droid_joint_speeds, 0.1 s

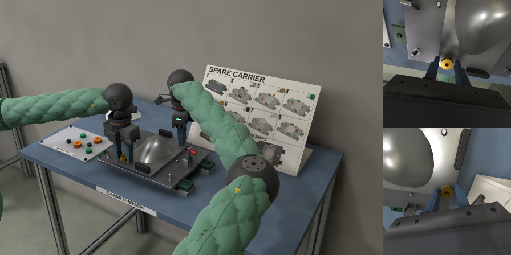R joints 96 -1 -87 58 -87 95 -58, 911 209 70, 0 0 -100, 90 44 0, 36. L joints 94 57 -83 112 -85 99 58, 713 295 70, 0 0 -100, 4 -100 0, 36. Torso joints 481. Base. Camera 12 -466 726, 72 51 -48, 57 -82 -1

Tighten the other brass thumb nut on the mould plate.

[0.03, -0.01, 0.04, -0.02, 0.00, 0.05, -2.08, 0.67, 0.14, -0.01, -0.08, -0.02, 0.09, 0.01, 2.03, 0.67, -0.047, 0.000, 0.000, 0.00]
